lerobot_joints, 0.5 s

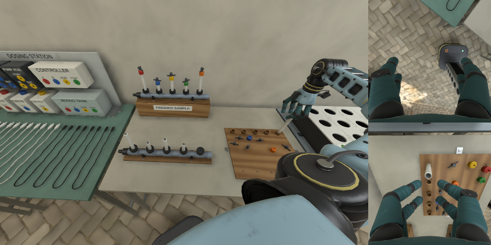R joints 68 105 -73 67 -82 88 -6, 259 -712 969, 0 1 -100, -85 53 1, 28, tips 18 -22 131, 19 22 131, -19 22 131, -19 -22 131. L joints 120 95 -96 126 -77 110 -56, 328 374 1069, 0 0 -100, 0 -100 0, 112, tips 19 66 131, 19 -66 131, -19 -66 131, -19 66 131. Torso joints 688. Base. Head -29 47. Camera 121 -41 1388, 60 -33 -73, -49 -87 0
{"right_j1.pos": 67.7, "right_j2.pos": 104.7, "right_j3.pos": -73.5, "right_j4.pos": 66.7, "right_j5.pos": -82.2, "right_j6.pos": 87.9, "right_j7.pos": -5.7, "right_grip.pos": 25, "right_thumb_x.pos": 18.5, "right_thumb_y.pos": -22.0, "right_thumb_z.pos": 131.0, "right_index_x.pos": 18.6, "right_index_y.pos": 21.9, "right_index_z.pos": 131.2, "right_middle_x.pos": -18.6, "right_middle_y.pos": 21.6, "right_middle_z.pos": 131.1, "right_ring_x.pos": -18.6, "right_ring_y.pos": -21.7, "right_ring_z.pos": 131.0, "left_j1.pos": 120.0, "left_j2.pos": 94.5, "left_j3.pos": -96.1, "left_j4.pos": 126.3, "left_j5.pos": -77.2, "left_j6.pos": 110.4, "left_j7.pos": -55.8, "left_grip.pos": 100, "left_thumb_x.pos": 18.6, "left_thumb_y.pos": 66.1, "left_thumb_z.pos": 131.0, "left_index_x.pos": 18.6, "left_index_y.pos": -66.1, "left_index_z.pos": 131.1, "left_middle_x.pos": -18.6, "left_middle_y.pos": -66.1, "left_middle_z.pos": 131.0, "left_ring_x.pos": -18.6, "left_ring_y.pos": 66.1, "left_ring_z.pos": 131.0, "t1.pos": 688.0, "forward.pos": 0.0, "left.pos": 0.0, "turn_left.pos": 0.0, "pan.pos": -29.4, "tilt.pos": 46.9}

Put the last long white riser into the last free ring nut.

{"right_j1.pos": 67.3, "right_j2.pos": 104.0, "right_j3.pos": -73.9, "right_j4.pos": 64.9, "right_j5.pos": -82.7, "right_j6.pos": 87.0, "right_j7.pos": -6.9, "right_grip.pos": 25, "right_thumb_x.pos": 18.5, "right_thumb_y.pos": -21.6, "right_thumb_z.pos": 131.1, "right_index_x.pos": 18.6, "right_index_y.pos": 21.6, "right_index_z.pos": 131.0, "right_middle_x.pos": -18.6, "right_middle_y.pos": 21.9, "right_middle_z.pos": 131.1, "right_ring_x.pos": -18.6, "right_ring_y.pos": -22.1, "right_ring_z.pos": 131.1, "left_j1.pos": 120.0, "left_j2.pos": 94.5, "left_j3.pos": -96.1, "left_j4.pos": 126.3, "left_j5.pos": -77.3, "left_j6.pos": 110.4, "left_j7.pos": -55.8, "left_grip.pos": 100, "left_thumb_x.pos": 18.6, "left_thumb_y.pos": 66.1, "left_thumb_z.pos": 131.0, "left_index_x.pos": 18.6, "left_index_y.pos": -66.1, "left_index_z.pos": 131.1, "left_middle_x.pos": -18.6, "left_middle_y.pos": -66.1, "left_middle_z.pos": 131.0, "left_ring_x.pos": -18.6, "left_ring_y.pos": 66.1, "left_ring_z.pos": 131.0, "t1.pos": 688.0, "forward.pos": -0.1, "left.pos": -0.1, "turn_left.pos": 0.0, "pan.pos": -29.3, "tilt.pos": 46.9}
